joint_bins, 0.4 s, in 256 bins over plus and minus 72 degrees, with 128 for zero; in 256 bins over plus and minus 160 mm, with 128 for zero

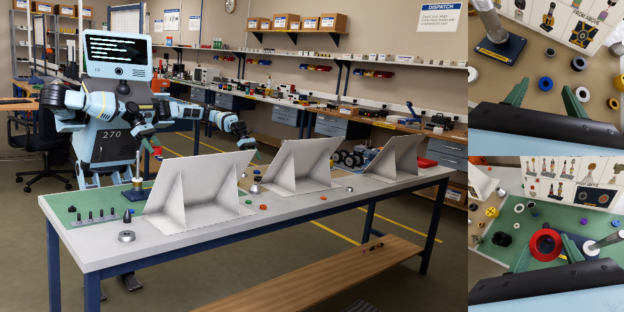R joints 142 28 -104 120 -117 59 75, 520 -9 1010, 60 34 -72, 49 -87 -1, 57. L joints 144 101 -120 102 -108 43 18, 490 620 898, 68 11 -73, 17 -99 1, 66. Torso joints 377. Base. Camera 2021 -787 1438, -75 61 -25, 61 78 9

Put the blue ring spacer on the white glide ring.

124 120 129 109 131 124 117 108 117 113 116 116 121 106 143 152 128 128 128 128
